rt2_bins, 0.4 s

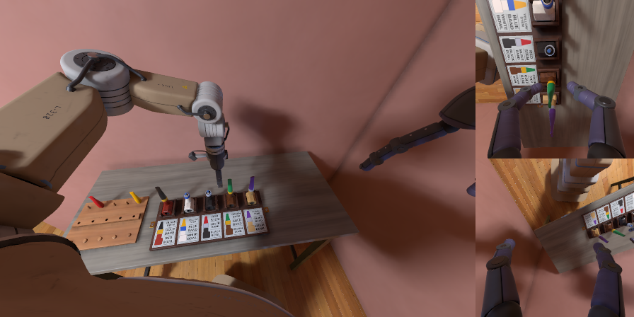R 344 -195 448, 0 0 -100, 0 100 0, 126, tips 0 -74 146, 0 74 147. L 418 219 172, 1 0 -100, 88 48 1, 39, tips 0 28 146, 0 -28 146. Base. Head 20 45. Camera 92 27 650, 66 24 -71, 34 -94 0

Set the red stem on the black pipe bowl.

0 128 130 128 128 128 128 0 128 128 128 128 128 128 110 205 133 128 128 128 175 128 128 128 128 128 128 128 128 128 128 128
